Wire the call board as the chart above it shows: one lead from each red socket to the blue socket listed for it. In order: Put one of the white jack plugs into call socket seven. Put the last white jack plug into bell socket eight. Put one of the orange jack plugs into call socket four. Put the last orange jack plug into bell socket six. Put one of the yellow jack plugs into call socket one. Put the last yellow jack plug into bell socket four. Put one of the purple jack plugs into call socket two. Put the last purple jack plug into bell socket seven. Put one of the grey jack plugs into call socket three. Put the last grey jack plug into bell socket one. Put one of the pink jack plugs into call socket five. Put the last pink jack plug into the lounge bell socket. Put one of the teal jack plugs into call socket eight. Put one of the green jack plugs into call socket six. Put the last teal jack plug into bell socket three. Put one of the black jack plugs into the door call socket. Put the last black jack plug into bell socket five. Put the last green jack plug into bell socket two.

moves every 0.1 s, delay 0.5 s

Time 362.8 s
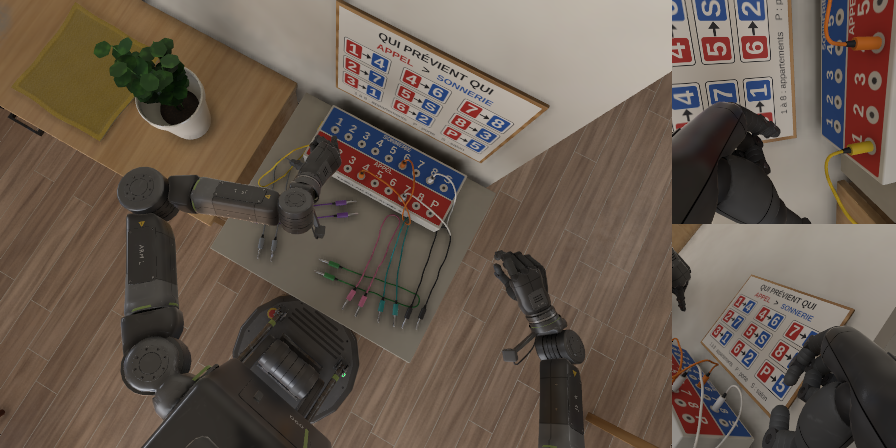C581 R588714264465560572473420554011t517529606i518565608m506543574r490541566l479539560e586673154 L485717329463568564416504447070t516511623i515396624m506457574r490460566l478461560e404689294

L480500512493478488500e493499499
L481503512495479488500
L482506512496479487500
L484510512497479486500
L485511511498479486500
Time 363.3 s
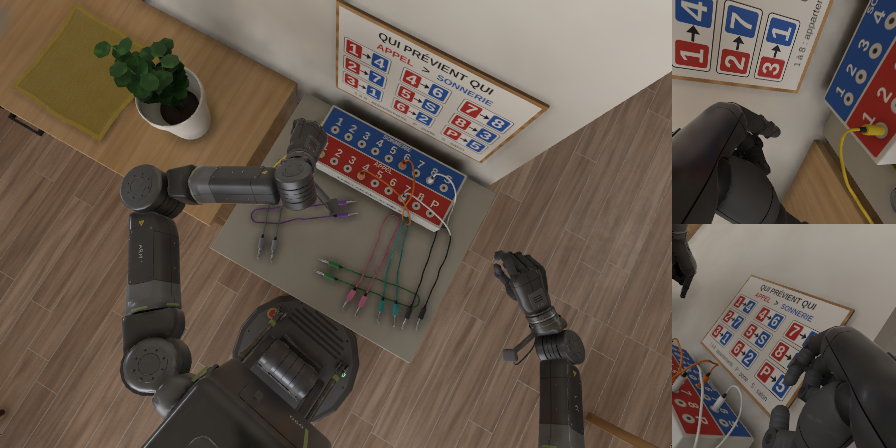C581 R588714264465560572473420554011t517529606i518565608m506543574r490541566l479539560e586673154 L476710331458584533443504418071t515512623i515397624m506457574r490460566l478461560e406687294

L486512510499479487500
L486514509500479486500
L488515508501480486500
L489516507502479486500
L491517506504479487500
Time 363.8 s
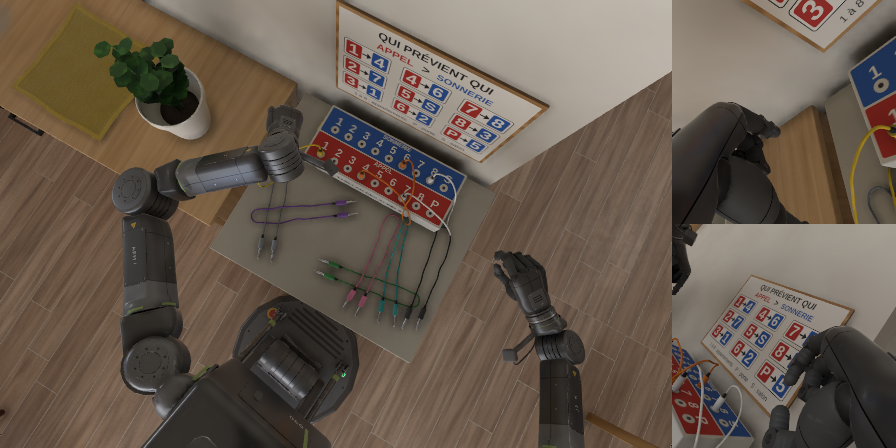C581 R588714264465560572473420554011t517529606i518565608m506543574r490541566l479539560e586673154 L467714337472595510481504402071t515512623i515397624m506457574r490460566l478461560e401689293

L492518505505479488500e493508496
L493518504506479488500
L494518503507479488500
L495518502508479488500
L496519502509479489500
